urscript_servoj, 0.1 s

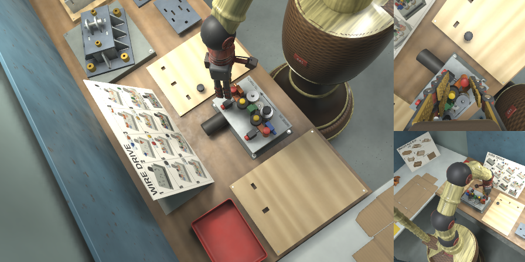R joints 8 7 32 105 1 37 48, 511 -60 126, 0 1 -100, -83 -56 -1, 45. Torso joints 268. Camera 776 287 1007, -11 -33 -94, -72 68 -15
servoj([0.1311, 0.1139, 0.5552, 1.8240, 0.0110, 0.6422, 0.8416])
rq_move(168)
set_torso([0.268])

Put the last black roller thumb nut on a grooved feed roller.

servoj([0.1759, 0.1442, 0.5476, 1.7896, -0.0018, 0.6615, 0.4756])
